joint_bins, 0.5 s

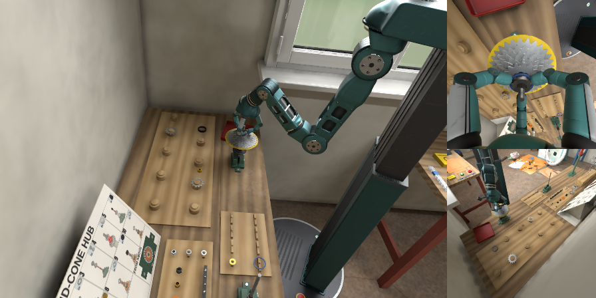R joints -4 4 127 -16 -95 -152, 424 6 176, 1 10 -100, -88 48 4, 36, tips 0 -27 136, 22 13 136, -23 13 136. Torso joints 728. Base. Camera 148 937 914, 27 -70 -66, -89 -44 11

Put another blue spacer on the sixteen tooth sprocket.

112 127 125 103 130 129 36 128 128 128 128 128 128 128 128 128 128 128 128 128
